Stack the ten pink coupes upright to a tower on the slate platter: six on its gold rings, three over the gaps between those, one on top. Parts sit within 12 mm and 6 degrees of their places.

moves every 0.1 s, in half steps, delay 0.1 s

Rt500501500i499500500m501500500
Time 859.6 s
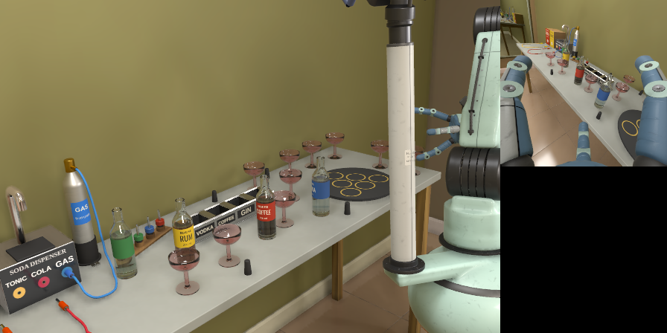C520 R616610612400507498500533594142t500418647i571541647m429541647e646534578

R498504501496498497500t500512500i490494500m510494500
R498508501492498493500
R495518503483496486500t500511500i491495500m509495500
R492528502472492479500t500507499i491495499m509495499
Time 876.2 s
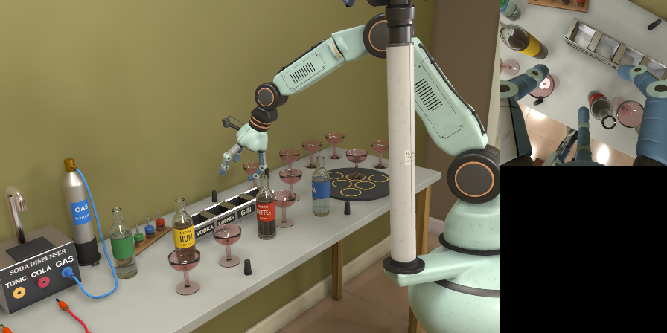C520 R479629601458590513568521570091t500440647i551530646m464521647e575533560

R458518400500476500500
R460522399500476500500
R461524401498478501500
R461530401498478501500
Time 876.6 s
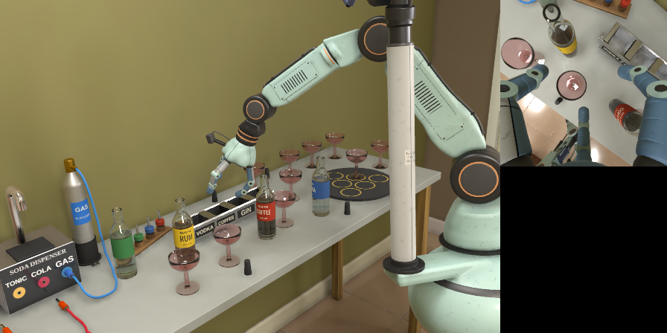C520 R470633579456590506555521581091t500440647i551530646m464521647e569534555

R461536401498478501500
R463540404498480501500
R464544406500480500500
R463546417500482500500
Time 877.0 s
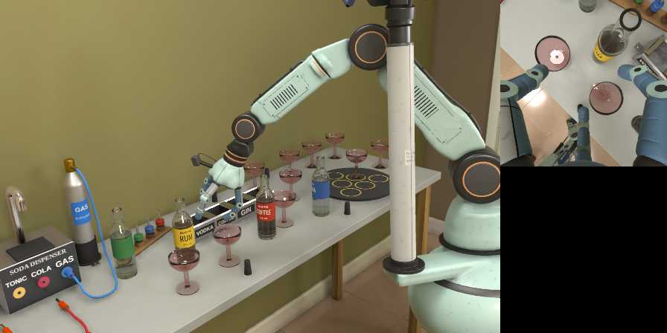C520 R462640560456590500543522588091t500440647i551530646m464521647e563537550

R467542432498486501500
R475532455498492501500
R484520475498496501500
R491510489
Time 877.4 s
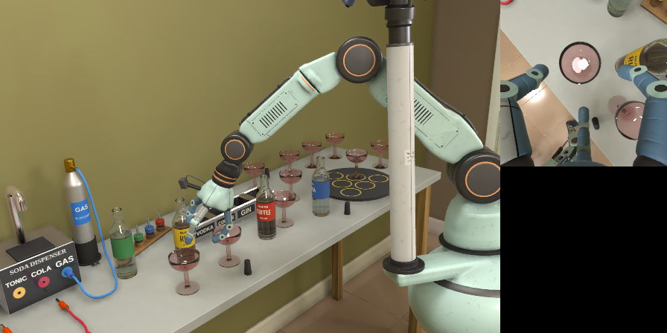C520 R456649547456590496535522591091t500440647i551530646m464521647e555543546

R498502497500498500500
hold
hold
R495512498
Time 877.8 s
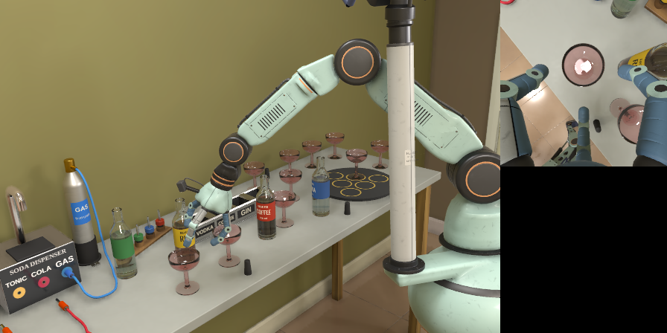C520 R456649546456590495534522591091t500440647i551530646m464521647e554544545

R487526498
R476548497
R468560495
R469562494
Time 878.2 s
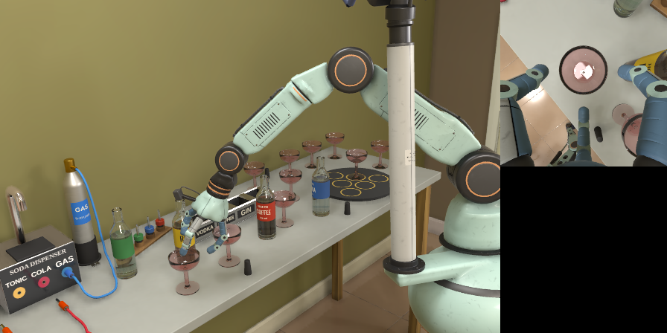C520 R451658546456590495534522591091t500440647i551530646m464521647e548551545

R475552496
R483536498
R491520500
R496510500
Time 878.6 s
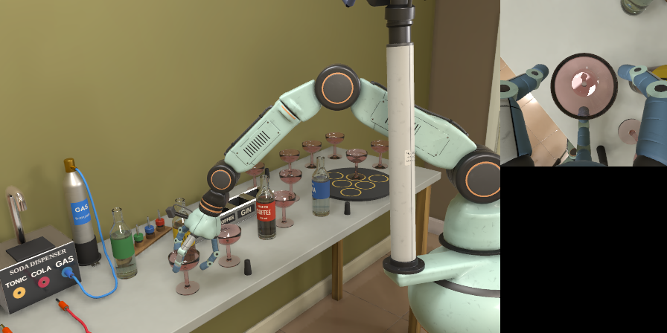C520 R447666545456590495534522591091t500440647i551530646m464521647e543557545

hold
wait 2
Rt500512500i493496500m503498501
hold
Rt500512500i493496500m503498501
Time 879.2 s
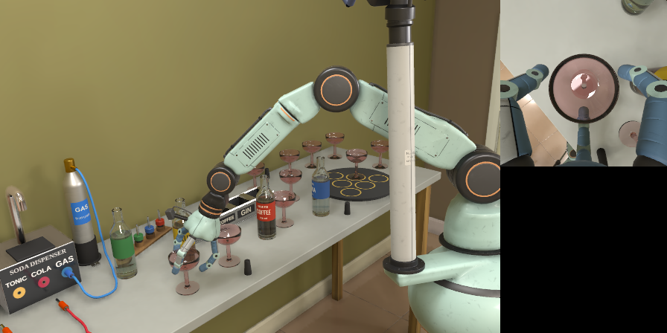C520 R446667545456590495534522591085t500445647i549528646m465520647e542559545

Rt500505500i493496500m504497500
Ri494496500m505497500
Rt500501500i494496500m505497500
Rt500502500i493496500m505497500
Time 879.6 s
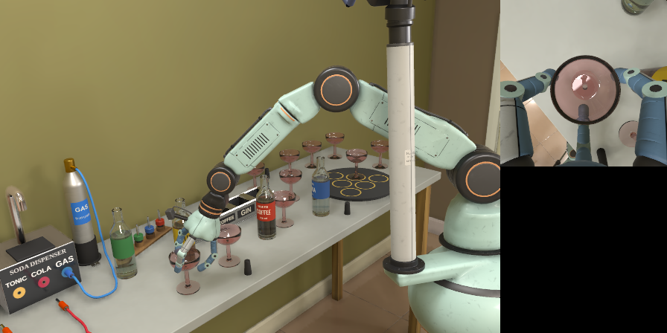C520 R446667545456590495534522591072t500452647i542525646m470517647e543559545

Rt500503500i493495499m505497500
Rt500505499m505497499
Rm505497499
Rt500506500m506497499
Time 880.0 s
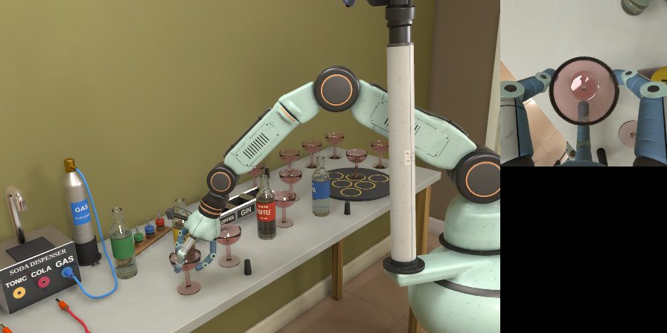C520 R446667545456590495534522591067t500452646i540524646m474515647e543558545

hold
R500498500
R501488502
R502476503t500500499m506496498
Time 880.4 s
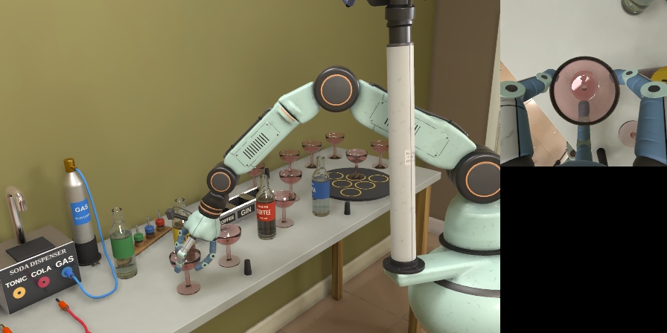C520 R447667545456590495534522591066t500453647i541525646m475515648e543558545

R505454509m506495497
R508434514497502499500
R511432519t500503500m507495497
R512444521500502500500t500505501m507497498
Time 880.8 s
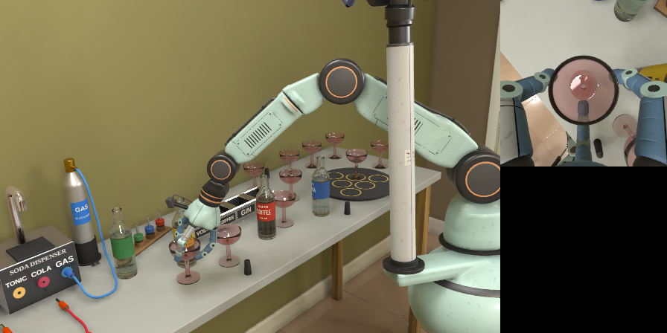C520 R447658547456590495535523591067t500451646i541523646m476513647e546553546

R508468514t500506501
hold
hold
hold
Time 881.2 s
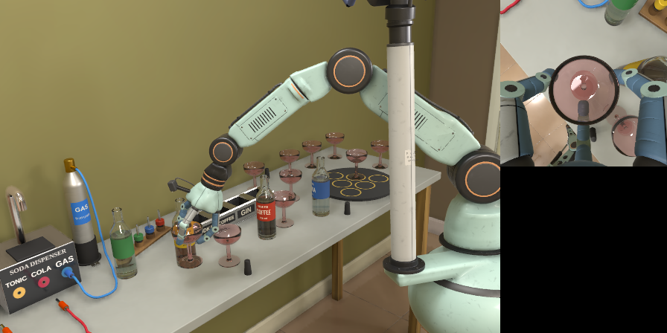C520 R449650550456590495536523591066t500452647i541524646m476514647e550549547

R505482509500502500500
R510460522500504500500
R518436540500506500500
R525420557500508500500
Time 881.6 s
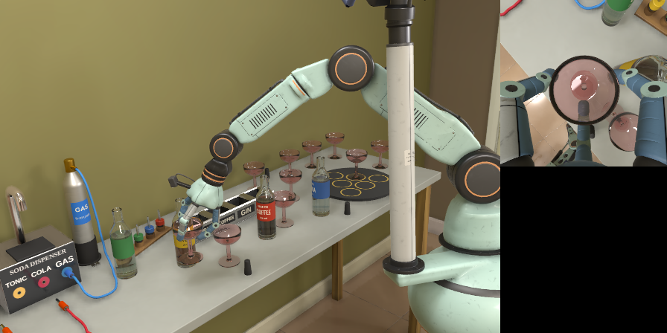C520 R451645553456590496538523590066t500452647i541524646m476514647e554545548

R533422571500512500500
R539434583500516500500
R546456591502518499500
R548476595502520499500
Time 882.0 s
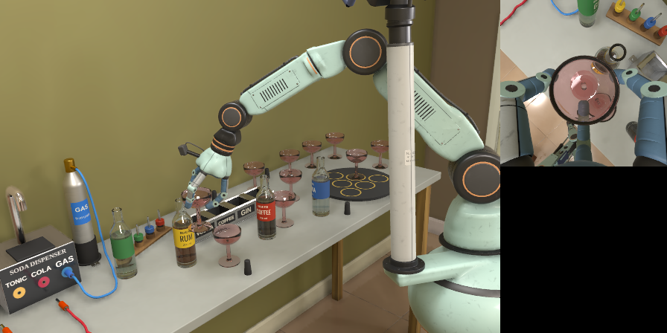C520 R458630569455589500546523586066t500452647i541524646m476514647e564537553

R549488601500522500500
R550496603500522500500
R547500602501522497500
R546498603502524499500
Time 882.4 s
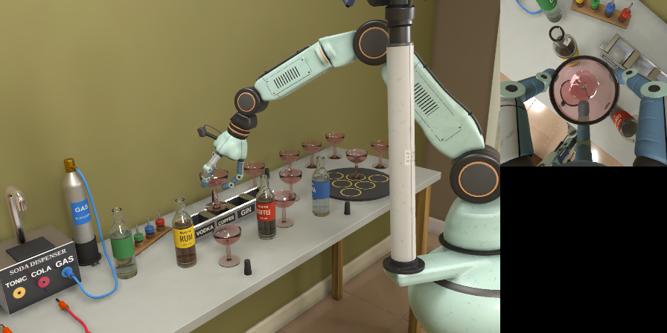C520 R468628588456589506558523579066t500452647i541524646m476514647e569536558

R547498605500524500500
R548496599500522500500
R549496601502524499500
R551498600502524499500
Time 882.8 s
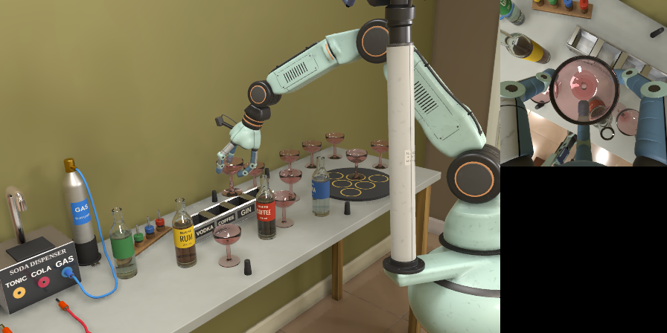C520 R478627611458590513570523567066t500452647i541524646m476514647e573536564

R553502599502522499500
R555504600502522499500
R557506594500524500500
R559508593500524500500
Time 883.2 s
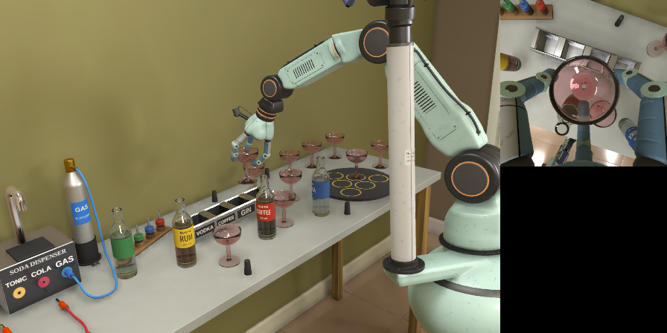C520 R491628635462590522582522553066t500452647i541524646m476514647e578538573

R560510592502522499500
R562510591502522499500
R564510590502522499500
R567510591502524499500
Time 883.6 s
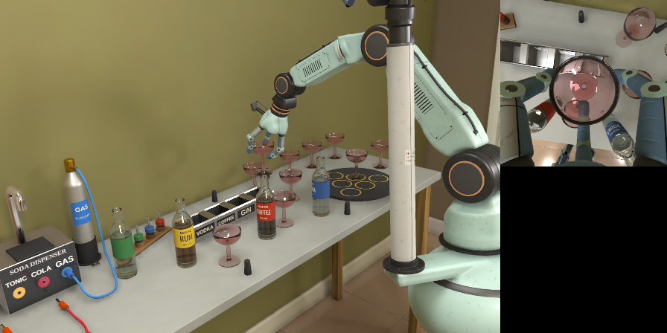C520 R504630655466590528590522538066t500452647i541524646m476514647e581542581

R565510588502522499500
R567510588500522500500
R569508587501522502500
R572510588502522499500
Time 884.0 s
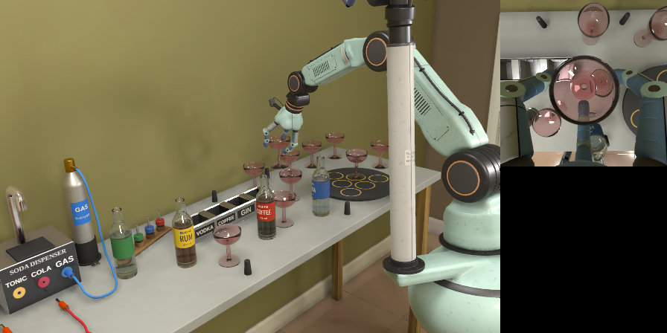C520 R519632675471590533595522523066t500452647i541524646m476514647e584547589

R573508585502520499500
R572510584502520499500
R573514583502520499500
R576522579500520500500
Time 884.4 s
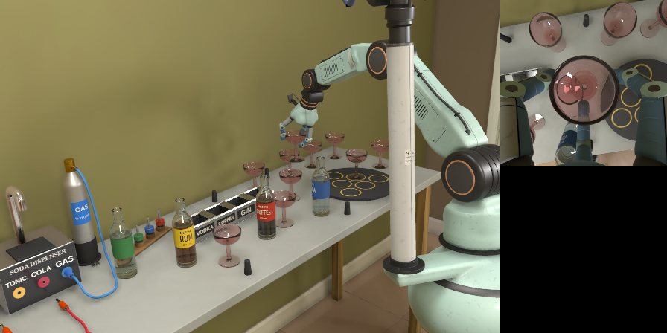C520 R534634694477590537597522508066t500452647i541524646m476514647e588555598

R577530576500520500500
R574540571502518499500
R576548570502518499500
R573554565503516501500
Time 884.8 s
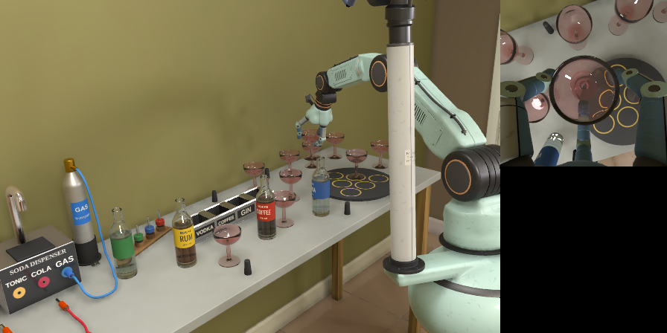C520 R549640708482590540598522496066t500452647i541524646m476514647e591564605

R563556556503514501500
R555554545502512499500
R536542528502508499500
R521528513502504499500
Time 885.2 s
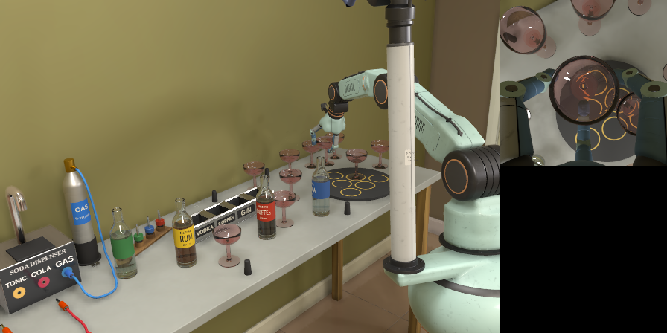C520 R564653721486590542596522485066t500452647i541524646m476514647e597581614

R509512504
hold
hold
hold
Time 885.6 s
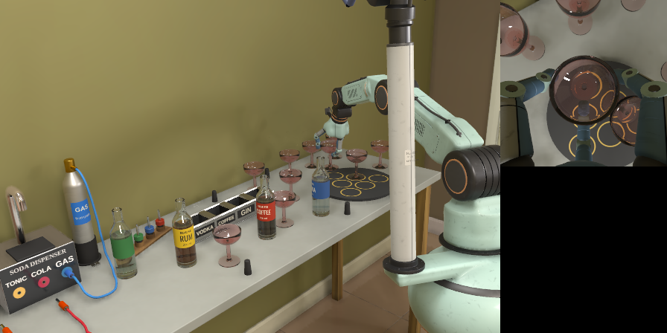C520 R566656722487590542596522484066t500452647i541524646m476514647e597582614

R507508501
R512520500
R513532499
R511536499
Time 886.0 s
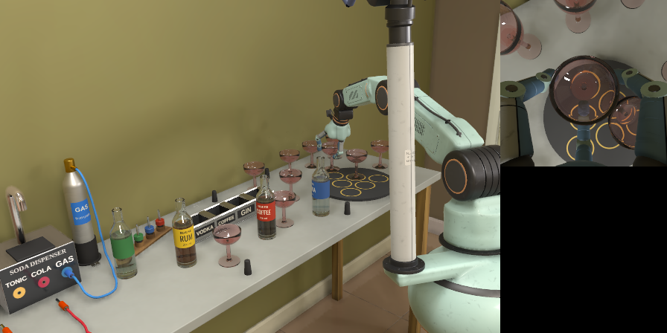C520 R567659722487590542596522484066t500452647i541524646m476514647e597582614

R506530499
R503518501
hold
hold
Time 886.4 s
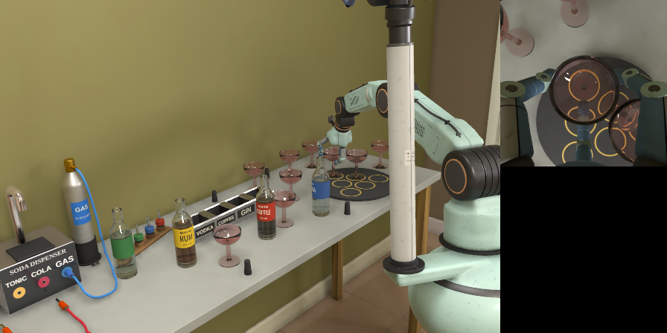C520 R569664722487590543596522484066t500452647i541524646m476514647e598585615

hold
Rt500490500i507504500m496502500
Rm497502499
Rt500490499i507504500
R500502500t500490499i507504500m496502500
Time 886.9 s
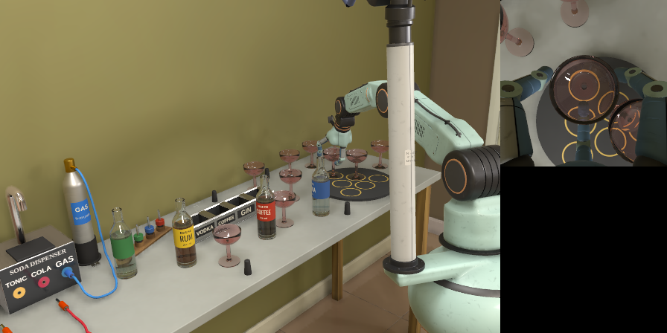C520 R569664722487590543596522484079t500443647i547527646m474515647e598584615

R500502500m495503500
Rt500496500m495503500
Rm495503500
Rt500501500m495503500
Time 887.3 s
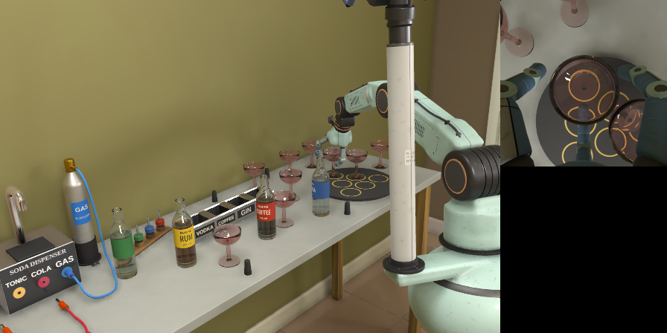C520 R569664722487590543596522484090t500436646i551530646m469518647e598585615

hold
Rm497502500
hold
hold
R502488495
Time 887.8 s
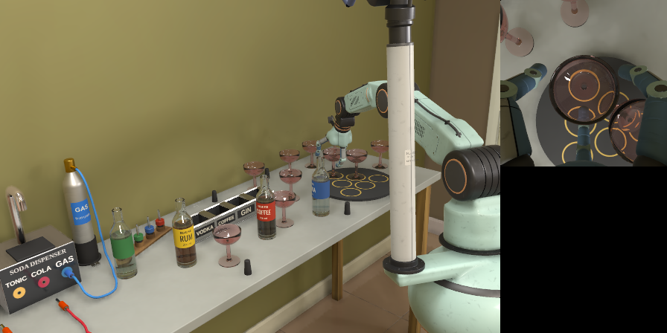C520 R569664722487590543596522484093t500437646i552530646m465520647e598585615

R504474486
R508450477
R509432467498502501500
R503422455497504504500
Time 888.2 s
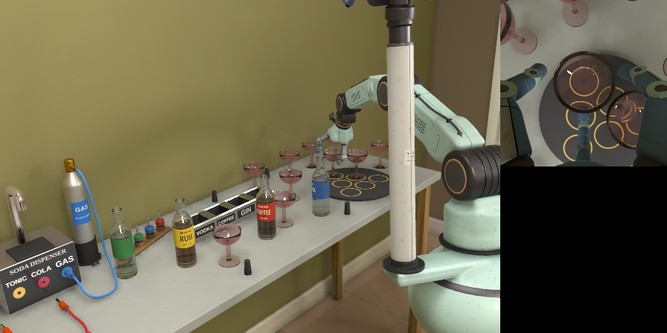C520 R570657719487589543596522484093t500437646i552530646m465521647e599572611

R490426444497506504500
R473434430497506506500
R458444420495504507500
R446452415495502507500
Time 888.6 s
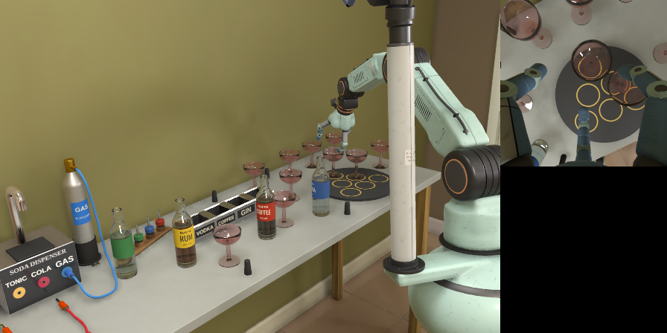C520 R566642705485590542595525480093t500437646i552530646m465521647e599553600

R439462415495502507500
R434470413495500507500
R433476416494498506500
R429478414492496507500
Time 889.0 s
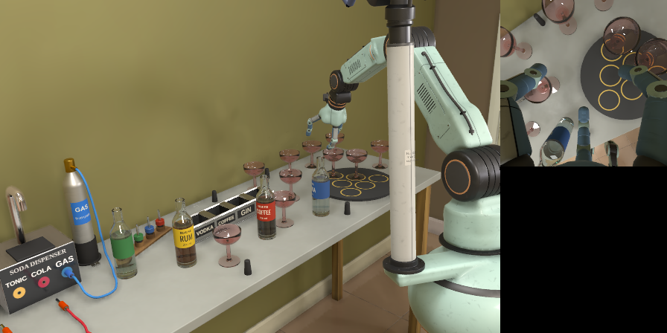C520 R555635689481590540593529478093t500437646i552530646m465521647e597543591

R429480414493496508500
R434484413493496508500
R436490410492496507500
R438498409494494506500
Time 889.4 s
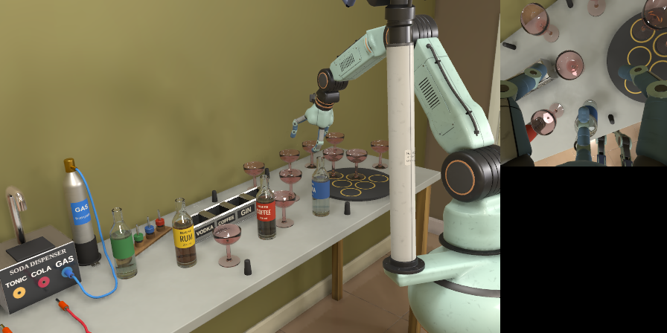C520 R538630667475590535592534479093t500437646i552530646m465521647e594534578

R441506407494494506500
R447516404492496507500
R454526404491496505500
R464542406491496505500
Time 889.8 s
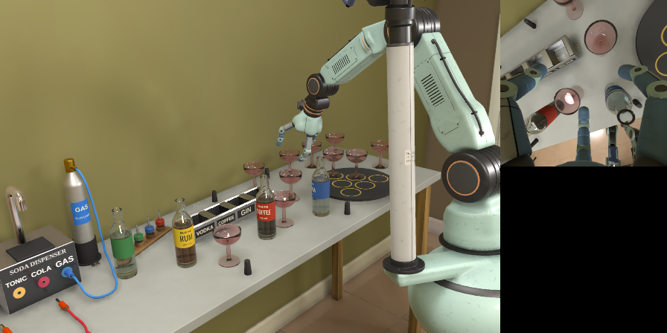C520 R527632649470590531591537481093t500437646i552530646m465521647e592531572

R474556412491498505500
R482566423493502504500
R488564441493504504500
R490548462
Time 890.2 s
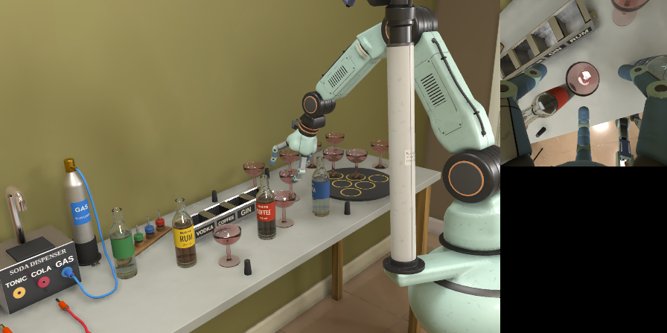C520 R521645629467591526590539479093t500437646i552530646m465521647e588531569

R493532479497502502500
R495516491
hold
hold
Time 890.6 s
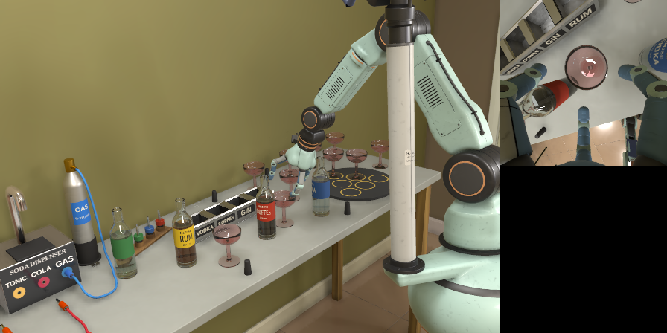C520 R519650625466591524589539477093t500437646i552530646m465521647e586532570

hold
R497512502
R492526507
R484548513502498499500
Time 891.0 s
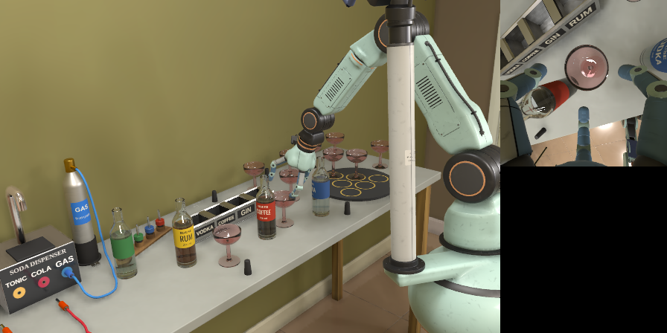C520 R519652625466591524589539477093t500437646i552530646m465521647e586532571

R478564519
R477566517
R483552514
R489536509
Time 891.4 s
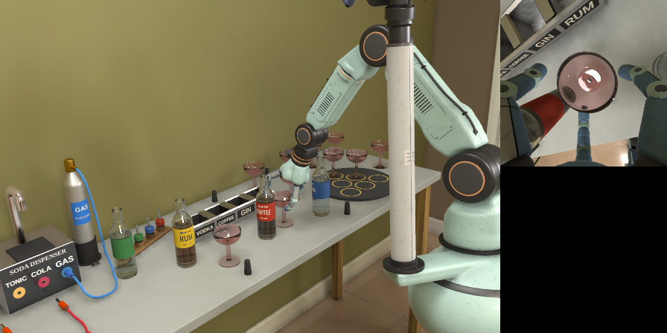C520 R514666629467591524590539478093t500437646i552530646m465521647e577542578

R492522507
R497510502
hold
hold
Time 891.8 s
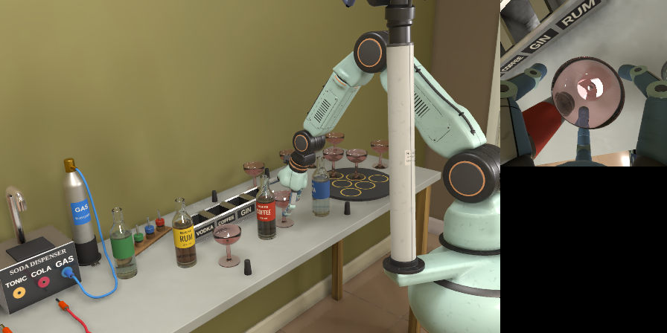C520 R513669630466591525589539478093t500437646i552530646m465521647e575544580

hold
Rt500512500i493496500m503498501
hold
Rt500512500i493496500m503498501
Rt500509500i493496500m504498501
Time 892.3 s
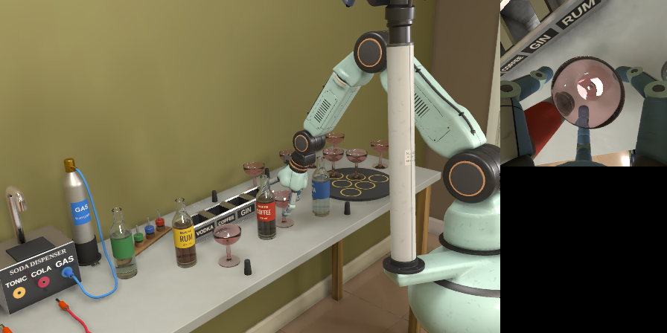C520 R513669630466591525589539478081t500447647i546527646m467519647e575544580

Ri493496500m504497500
Ri494496500m505497500
Ri494497500m505497500
Ri495497500m505497500
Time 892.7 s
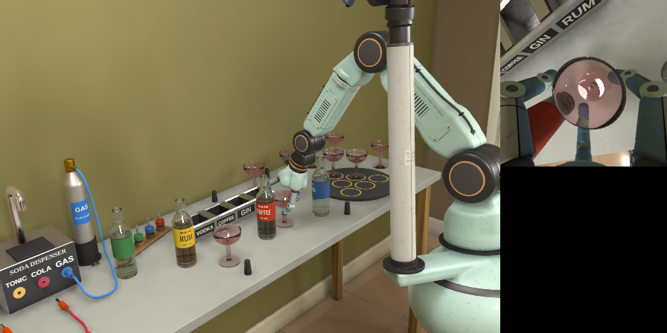C520 R513669630466591525589539478067t500454647i540523646m471517648e575544580

Rt500501500i495497500m505497499
Rt500502500i495496500m506497499
Ri495496500m505497499
Rt500503500i495495500
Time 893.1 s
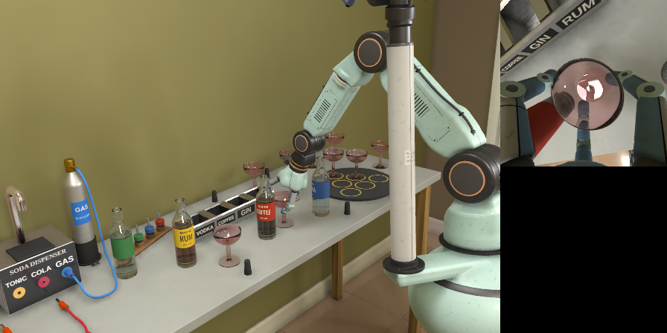C520 R513669630466591525589539478060t500454647i536521647m477513647e575544580

R500498500t500504500i495494500m503498500
R500488500t500505499i495494499m505497499
R502474499t500506499i495493499m506497499
R503448505
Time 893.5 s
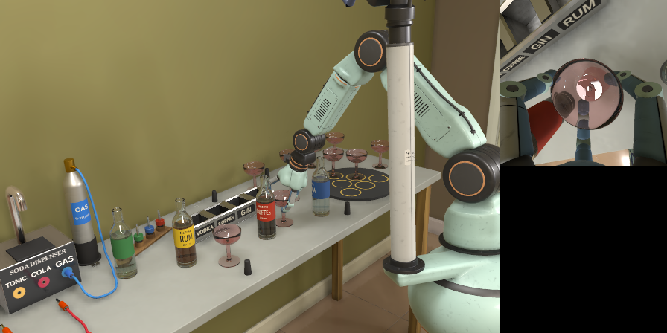C520 R513667630466591525589539478058t500455647i535521647m478512647e576544579

R503428514
R505428522t500500501i498499499m502499498
R505442522498502501500i497500499m501499499
R503466514
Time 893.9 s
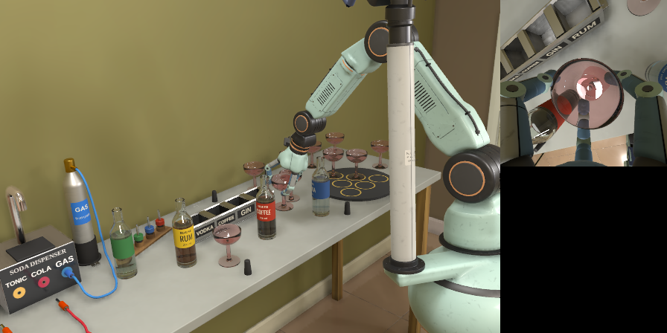C520 R514653633466591525589539478059t500454647i536521647m479512647e581538575

Rt500502500i495498499m502498499
Rt500504499i494496499m504497498
R500500500t500504498i494495499m505497498
R501498502
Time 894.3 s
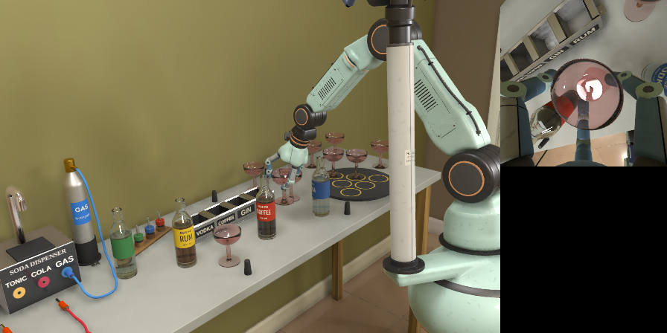C520 R514651634466591524589539477058t500454647i535521647m478512647e583536575

R507484512502502499500
R510468526502504499500
R519450547500508500500
R530436566500512500500
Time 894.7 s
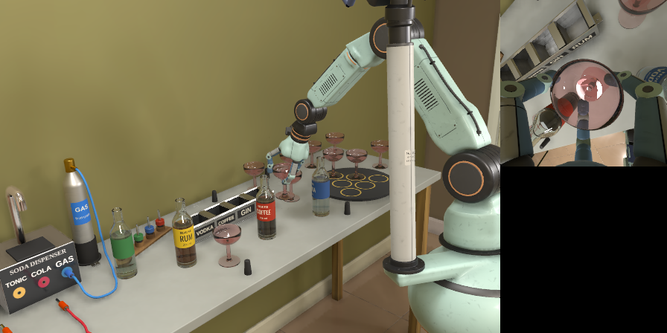C520 R517644640467591526588539474057t500455646i535521647m478512647e585535575

R541438578500516500500
R549448585500518500500
R556466584500518500500
R564480586502520499500
